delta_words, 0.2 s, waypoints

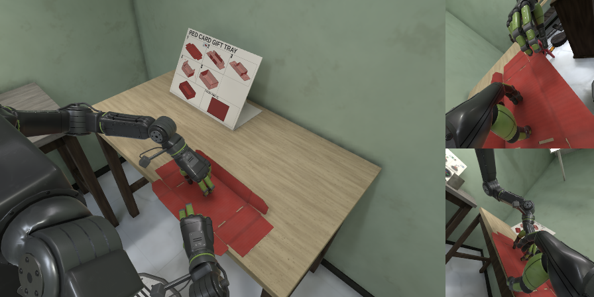R -93 671 393, -16 76 63, -19 -65 73, 64, tips 15 8 124, 24 86 125, 6 86 125, -10 40 67, -21 39 59. L -81 701 556, 10 99 12, -79 1 61, 54, tips 15 -12 124, 23 -82 125, 6 -81 125, -10 -40 66, -21 -39 60. Base. Camera 1538, 0 69 72, 100 0 0

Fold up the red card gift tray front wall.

R right 5 down 30 away 5 tipaway 0 open 1t500499500i500500500m500500500r500500500l500500500 L left 2 down 14 tipaway 1 tipleft 1 open 6t500498500i501484499m500500500r500500500l500500500 B500500500
